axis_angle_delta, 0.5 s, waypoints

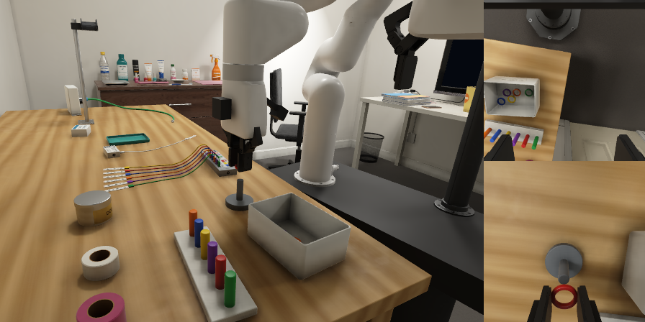R 426 -229 108, 0 0 -100, 6 100 0, 25. L 381 90 282, 0 0 -100, 0 100 0, 89. Camera 776 236 306, -57 -75 -34, -80 59 4

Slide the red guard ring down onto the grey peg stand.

right position: 0.0 0.0 -3.3; rotation: -0.37 -0.82 -0.44 0.1; gripper: 1.7
left position: 0.0 0.0 0.0
